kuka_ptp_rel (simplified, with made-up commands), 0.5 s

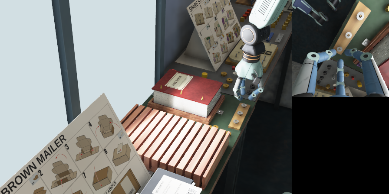R joints 6 16 137 2 19 -24, 306 -37 63, 0 0 -100, 96 27 0, 26, tips 0 -21 146, 18 11 146, -18 11 147. Torso joints 259. Base. Camera -257 1131 894, 55 -62 -56, -74 -67 0

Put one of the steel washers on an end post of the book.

PTP_REL {A1 0.73, A2 2.91, A3 0.07, A4 2.58, A5 -2.83, A6 -2.73}
